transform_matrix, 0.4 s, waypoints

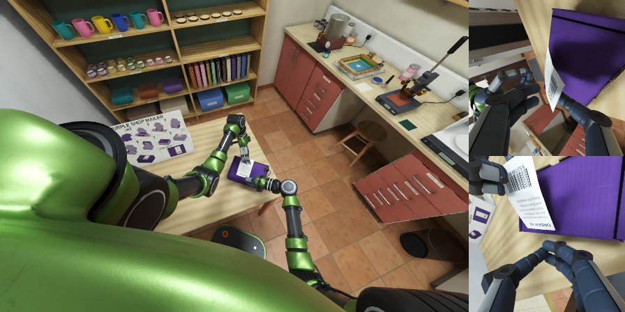R 412 70 927, 15 56 -81, 15 -83 -55, 0, tips 0 -6 144, 12 2 146, -12 2 146. L 521 121 961, -58 -48 -66, 73 6 -68, 22, tips 0 21 145, 12 -19 146, -12 -19 147. Base. Camera 95 26 1747, 46 19 -86, 38 -93 0
right matrix: 0.978 0.146 0.150 0.412 0.037 -0.825 0.564 0.070 0.206 -0.546 -0.812 0.927; gripper: 0.000; thumb: 0.000 -0.006 0.144; index: 0.012 0.002 0.146; middle: -0.012 0.002 0.146
left matrix: -0.361 0.729 -0.582 0.521 0.878 0.055 -0.476 0.121 -0.315 -0.682 -0.660 0.961; gripper: 0.022; thumb: 0.000 0.021 0.145; index: 0.012 -0.019 0.146; middle: -0.012 -0.019 0.147
base: 0.000 0.000 0.000

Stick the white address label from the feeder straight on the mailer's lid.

right matrix: 0.978 0.146 0.150 0.424 0.037 -0.825 0.564 0.079 0.206 -0.546 -0.812 0.923; index: 0.012 0.001 0.146
left matrix: -0.348 0.780 -0.521 0.532 0.874 0.069 -0.481 0.121 -0.339 -0.622 -0.706 0.930
